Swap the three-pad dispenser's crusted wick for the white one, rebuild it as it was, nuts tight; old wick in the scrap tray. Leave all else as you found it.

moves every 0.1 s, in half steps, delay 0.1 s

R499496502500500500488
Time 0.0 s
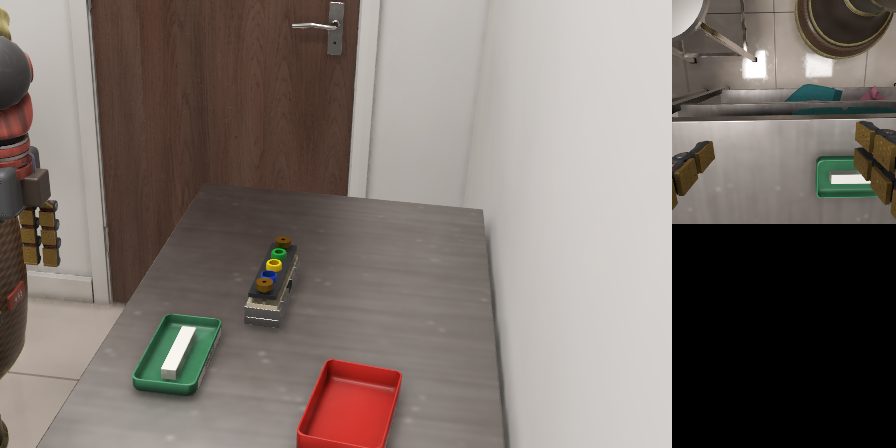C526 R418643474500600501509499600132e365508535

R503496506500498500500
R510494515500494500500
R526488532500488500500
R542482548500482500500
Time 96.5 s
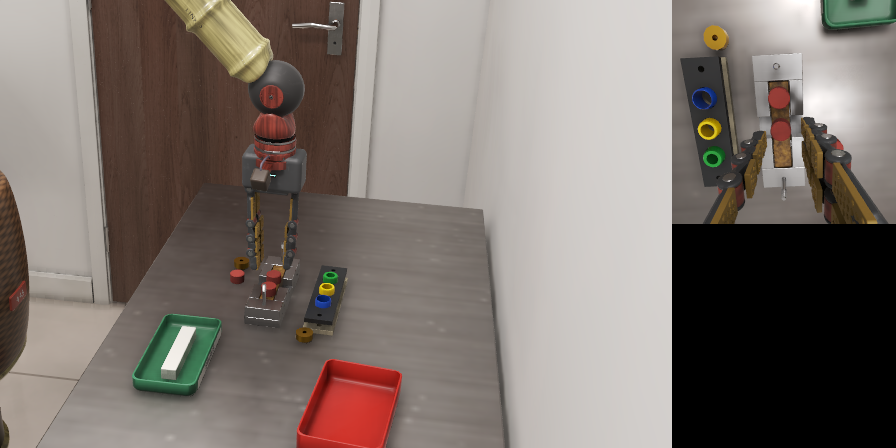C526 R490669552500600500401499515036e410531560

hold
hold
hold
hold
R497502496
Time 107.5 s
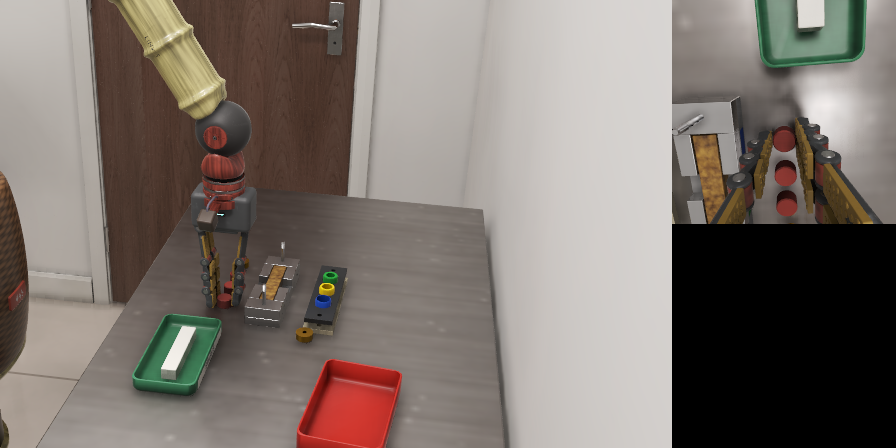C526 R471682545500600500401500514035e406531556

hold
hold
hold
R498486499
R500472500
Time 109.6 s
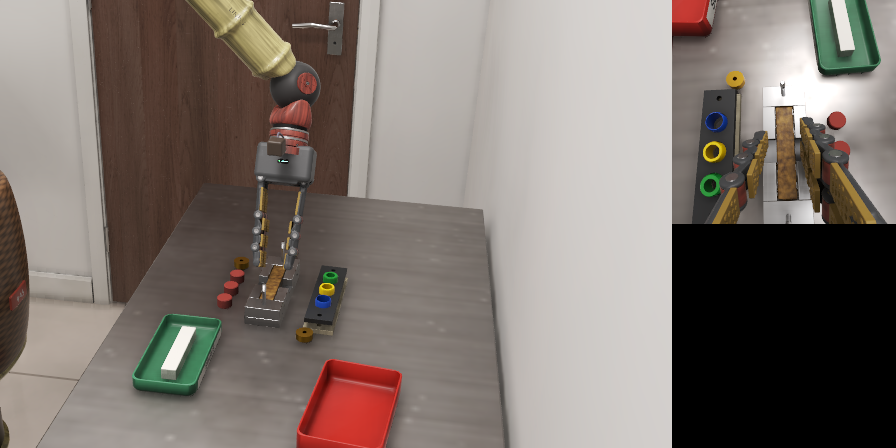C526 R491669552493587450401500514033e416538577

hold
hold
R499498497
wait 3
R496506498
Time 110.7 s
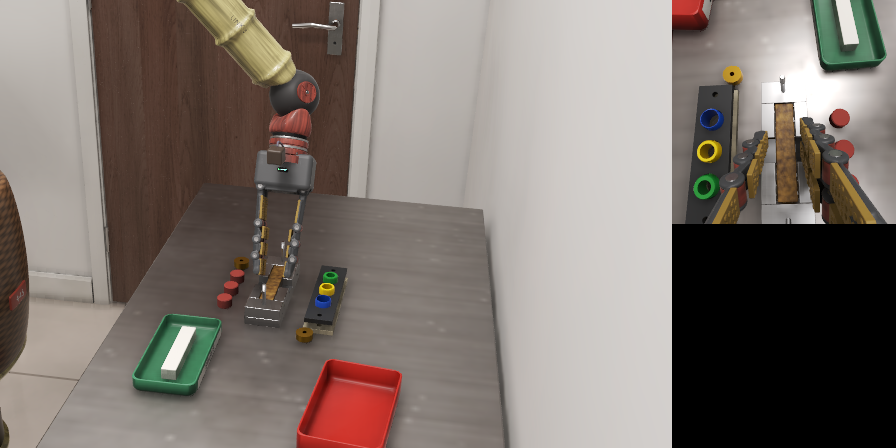C526 R491674552493587451401500514033e418541577

R496514498
R496508498
R496504498
R498500499
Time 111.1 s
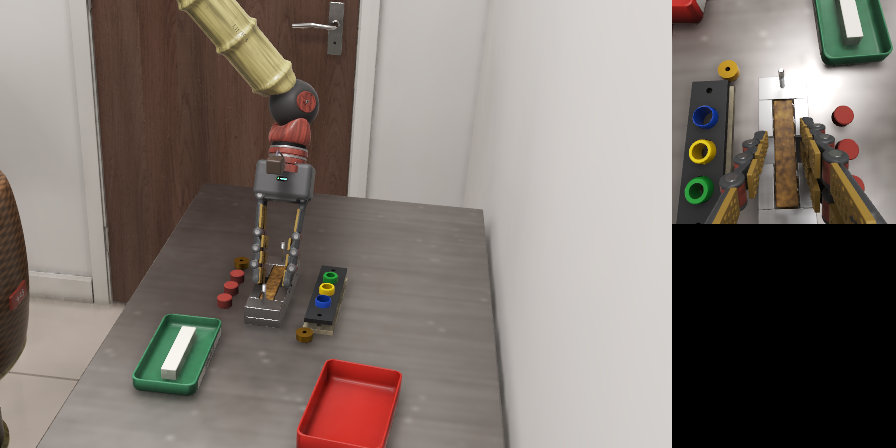C526 R491677552493587451401500514033e419543577

hold
R498498499500500500485
hold
hold
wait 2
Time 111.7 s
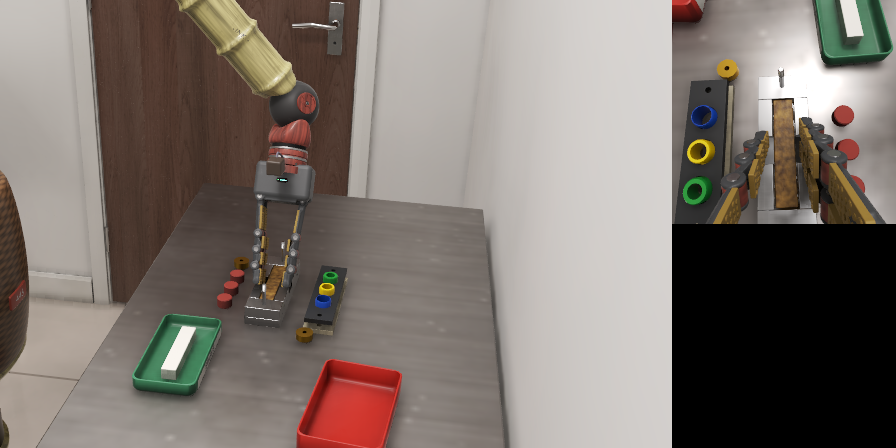C526 R490677552493586450401500514022e420543577

hold
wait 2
R498492499
R498486499
R498476499
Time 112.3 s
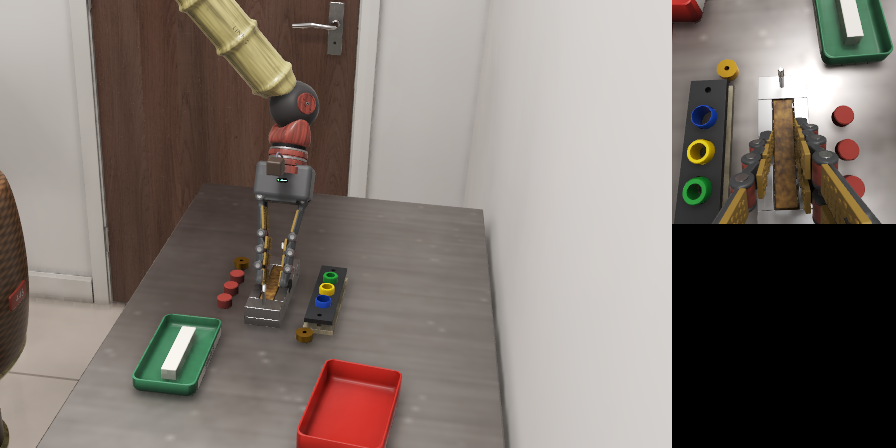C526 R491676552493587450401500514021e419543577

R496466498
R497448496
R498434495
R503420486
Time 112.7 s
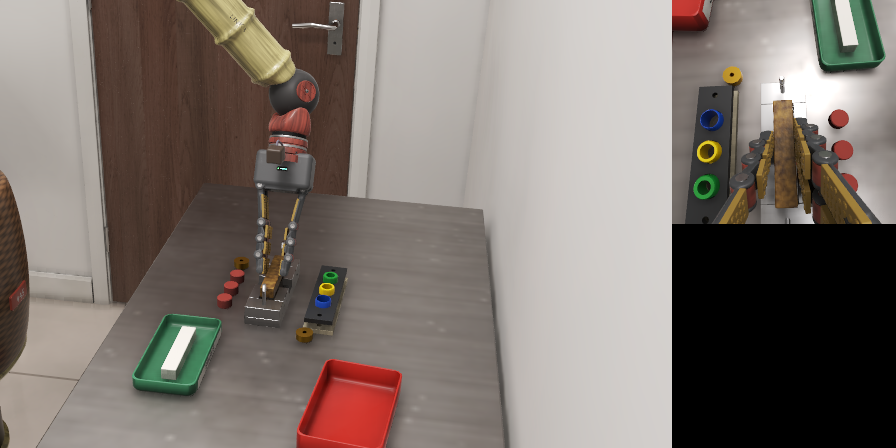C526 R491668552493587450401500514021e415537577

R507418474500502500500
R516424454499506502500
R523440433499510502500
R533462413500512500500
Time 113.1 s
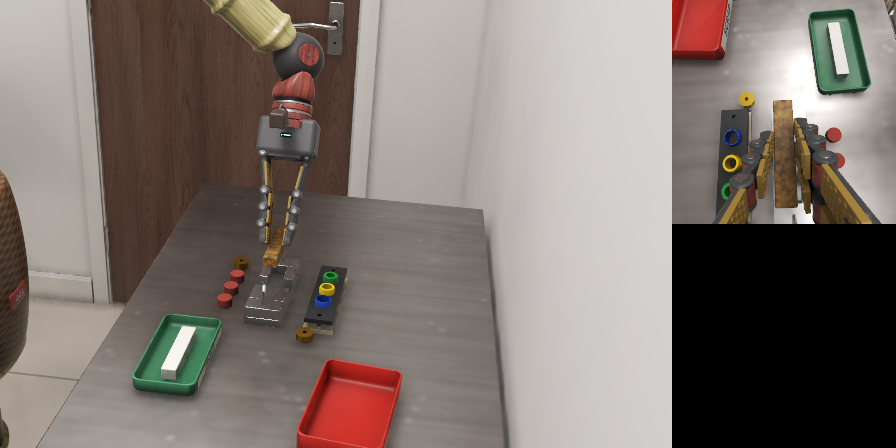C526 R494652543491587451402500518021e413532572

R538478400500514500500
R538490393500514500500
R540494392498514499500
R538496393498514499500
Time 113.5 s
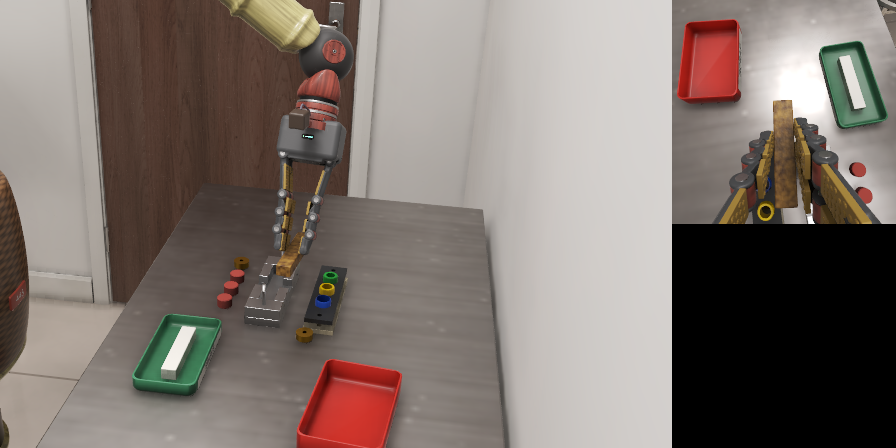C526 R502649524486587452404499526021e420538561

R539496394498514499500
R540496392498514499500
R540498392498512499500
R539502394499512497500
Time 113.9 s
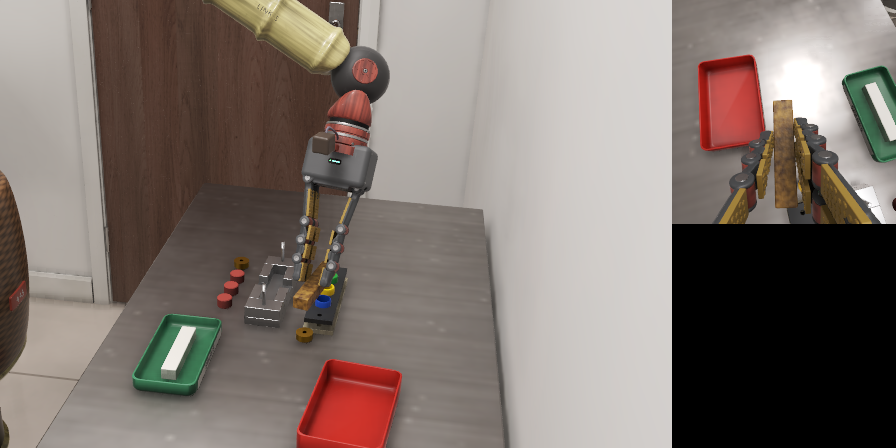C526 R512649499480587454407499537021e428549550

R536510399499512497500
R532526411498512499500
R527544428498510499500
R518558450
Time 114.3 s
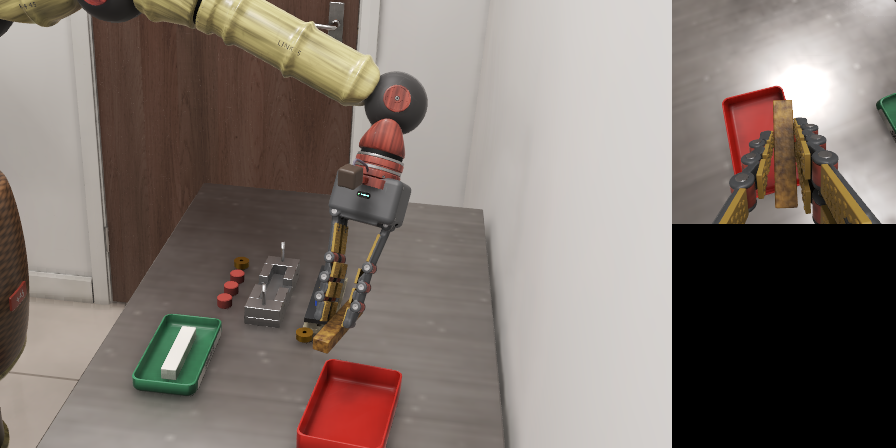C526 R519655480476587457411499546021e437567539

R509560471496502498500
R503548490
R500532500
R498512504
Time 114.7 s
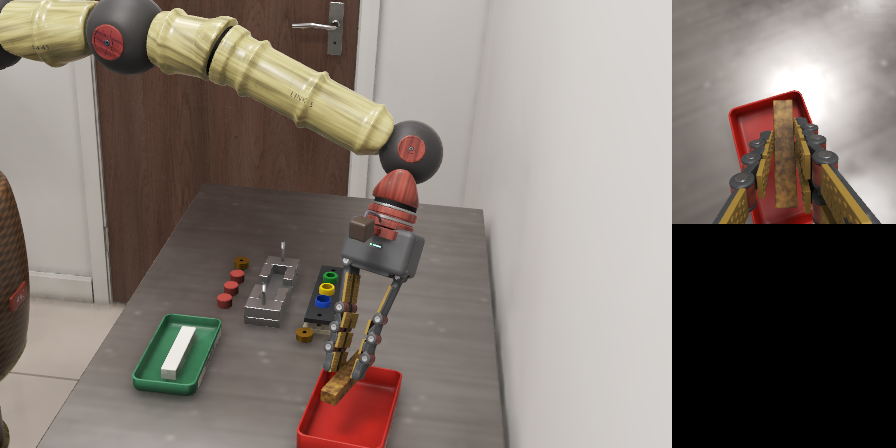C526 R521665475476587456412500547021e439577536

hold
hold
hold
R496498503
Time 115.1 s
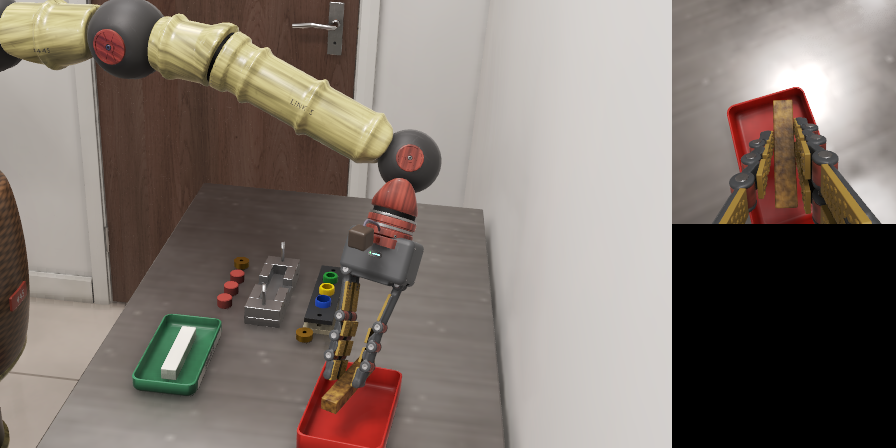C526 R521667475477587456412500547021e439577536

R495498504
R494496506
hold
hold
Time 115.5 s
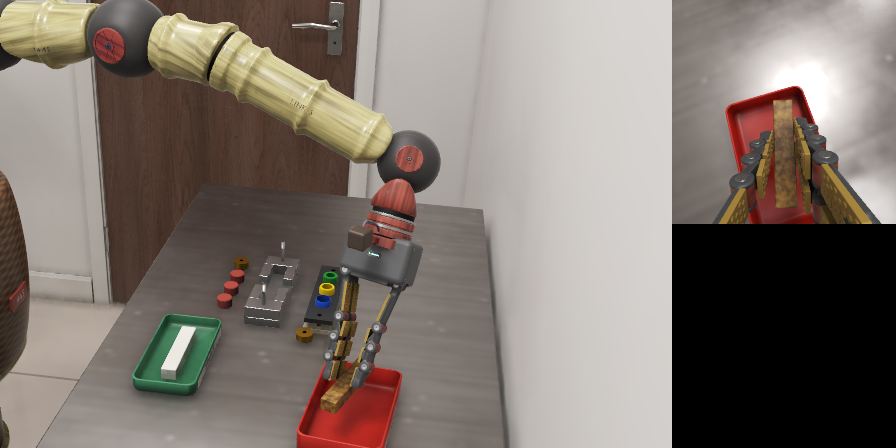C526 R520667476477586456412500547021e439576536

hold
R501510503
R503526504
R504540505
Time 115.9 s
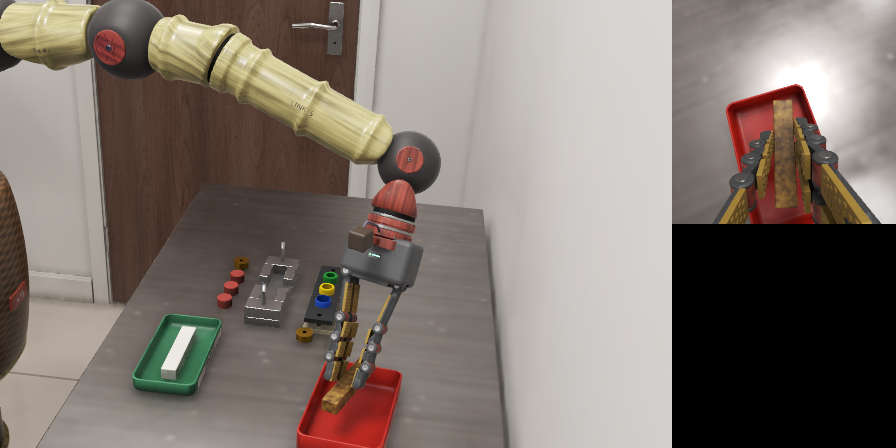C526 R521671476476587456412500547021e440579536

R504540505
R500534504
R498524504
R496514503
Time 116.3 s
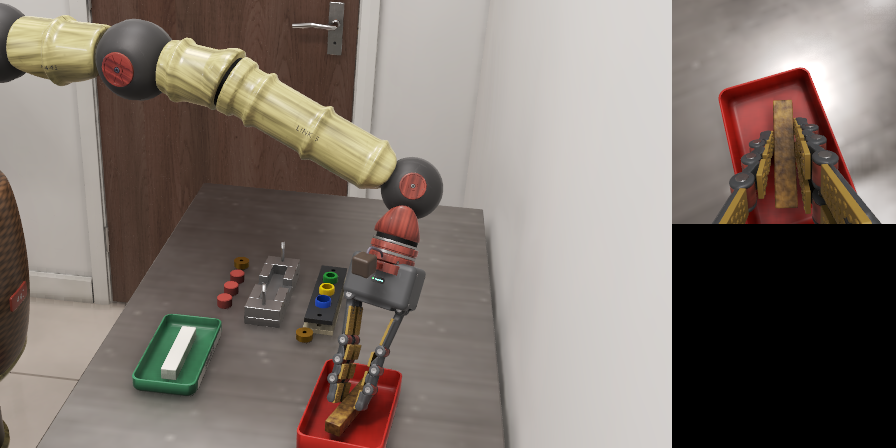C526 R522678477476586456412500547021e441585536

R496506503
hold
hold
hold
R495496502500500500512
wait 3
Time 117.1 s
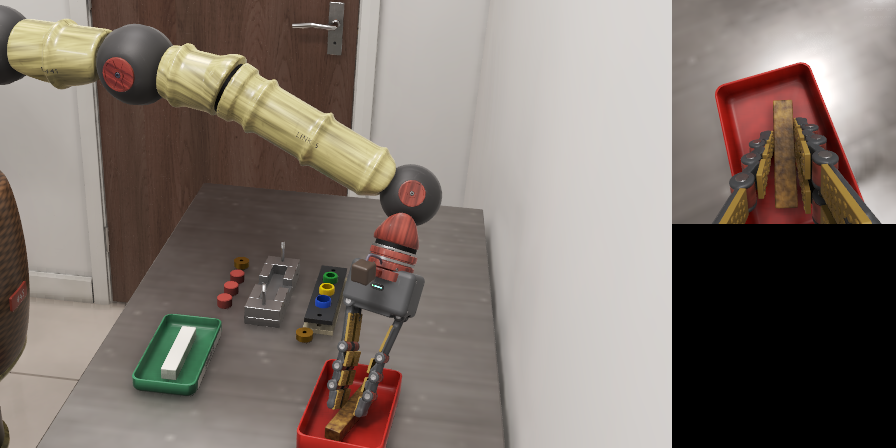C526 R522679477477587456412500547021e442586536

R496496503
hold
hold
hold
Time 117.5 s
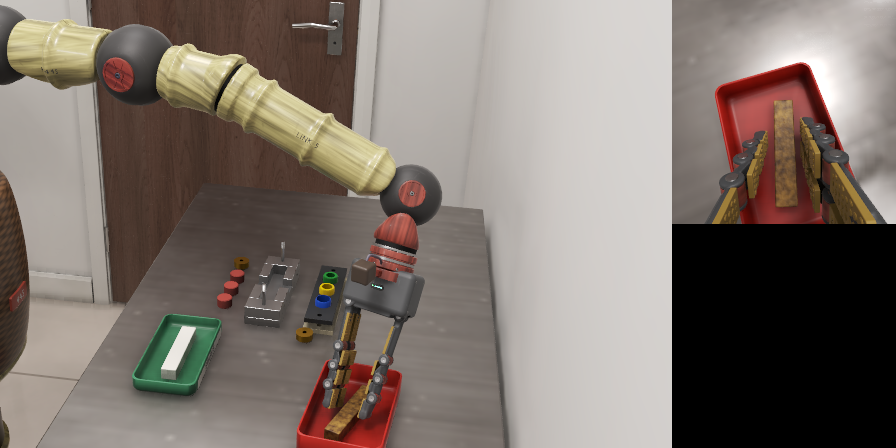C526 R522679477477587456412500547033e442586536

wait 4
R496494500
hold
hold
hold
R495484504
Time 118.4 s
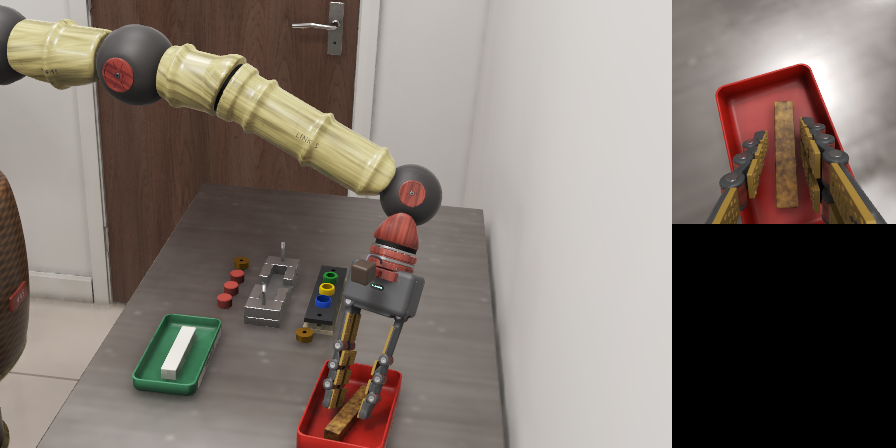C526 R522679476477587456412500547033e442586536

R495470504
R494446503
R488428505
R476416510
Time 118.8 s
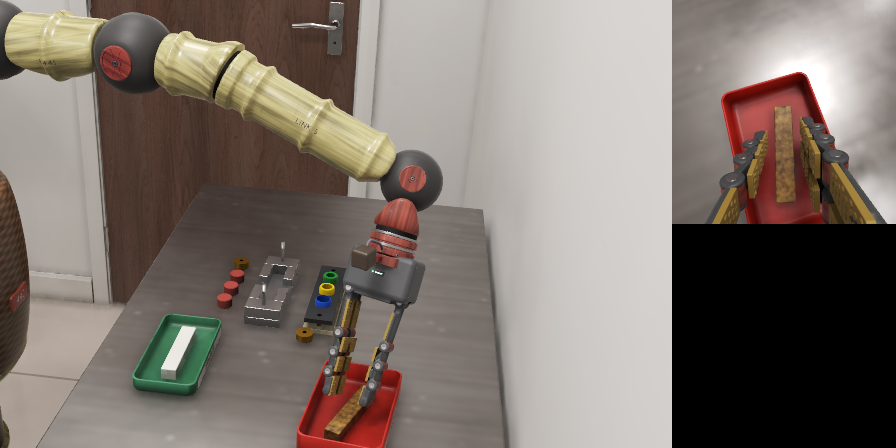C526 R521668477477587456412500547033e440579537

R463418518500496500500
R447434526500492500500
R430454533500490500500
R416474538500488500500
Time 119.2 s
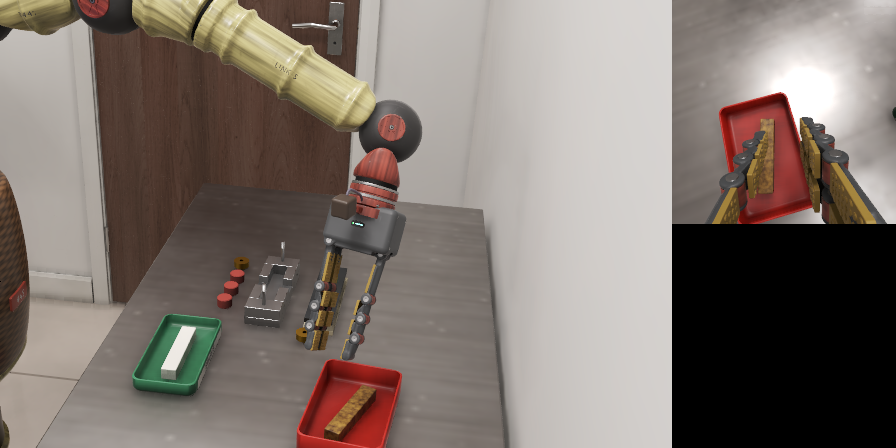C526 R509656482480587454409501541033e431557541

R408486544502486501500
R405494546501484503500
R405496546501486503500
R404496548502486501500
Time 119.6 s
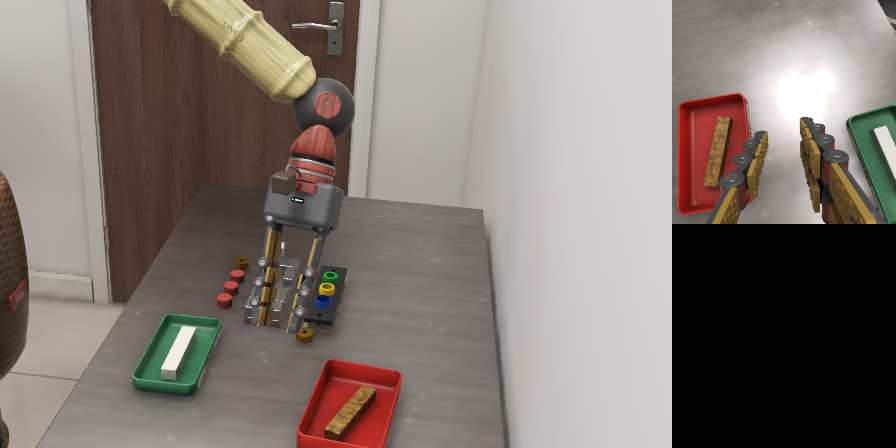C526 R490655492485587452405501530033e416538547

R402496547502486501500
R401500544499486502500
R404504543501486503500
R415516540501488503500
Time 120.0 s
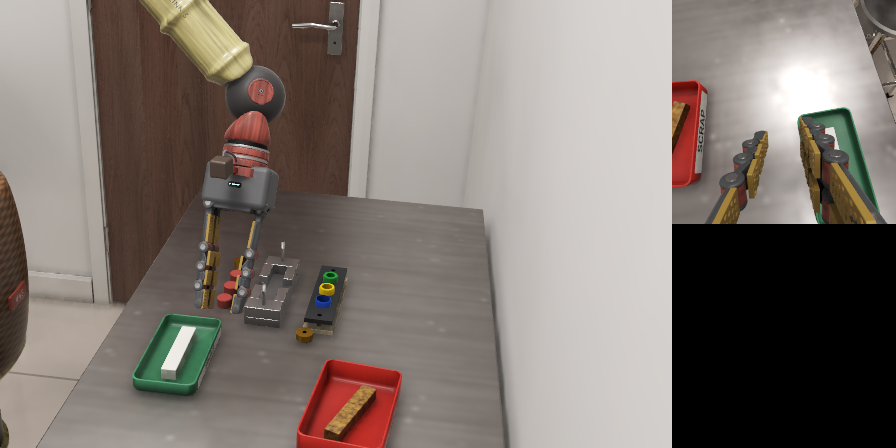C526 R472656500490586451402501521033e402526553

R426530535502488501500
R443546526502492501500
R462550516502496501500
R480544507
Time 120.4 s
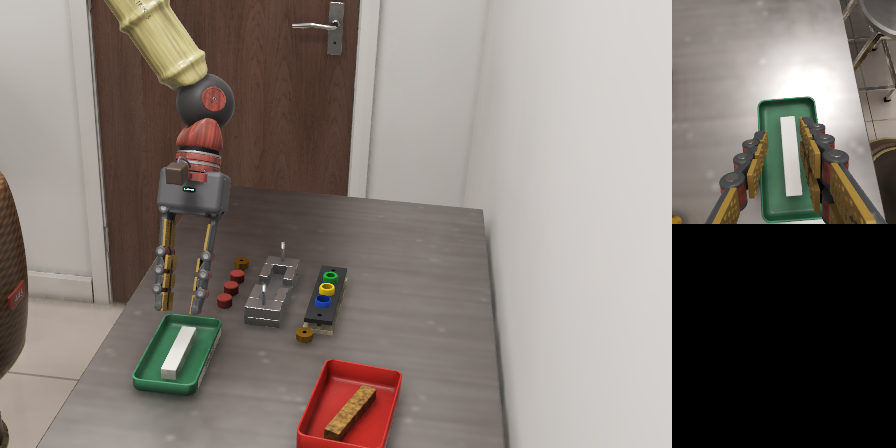C526 R460664506493587451401501514033e397525555

R489532503
R497514501500500500500
hold
hold
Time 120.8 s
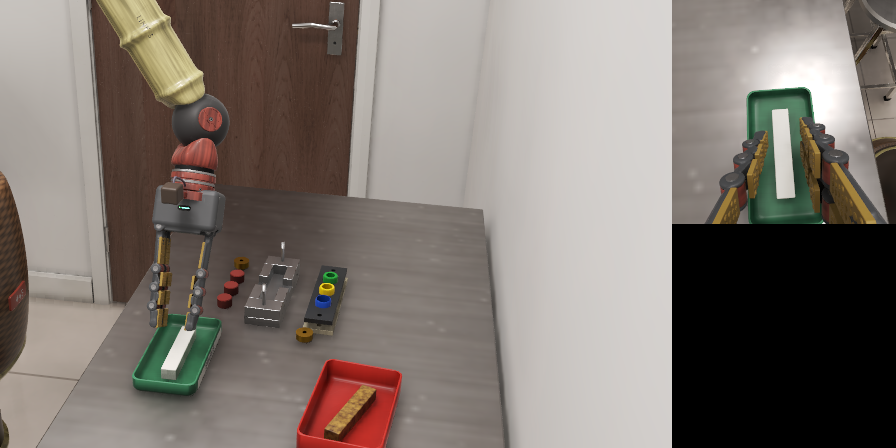C526 R459669507493587451401500514033e399527555

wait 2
R498498499
R499498497
R499498497
hold
